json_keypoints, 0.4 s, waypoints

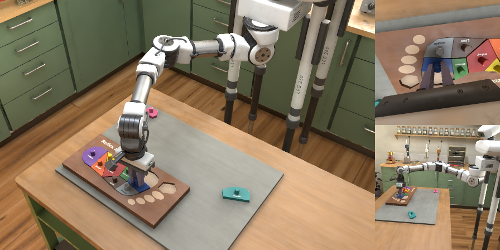R 869 -43 53, 1 1 -100, 12 -99 0, 17. Base. Camera 1407 553 1000, -59 -44 -67, -60 80 1
{"arm": {"points": [867.2, -43.2, 173.1, 866.3, -24.1, 53.2, 870.8, -61.1, 53.0]}, "base": [0.0, 0.0, 0.000]}

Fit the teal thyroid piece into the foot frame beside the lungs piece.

{"arm": {"points": [866.0, -41.7, 192.7, 864.3, -16.3, 72.8, 870.3, -65.5, 72.6]}}
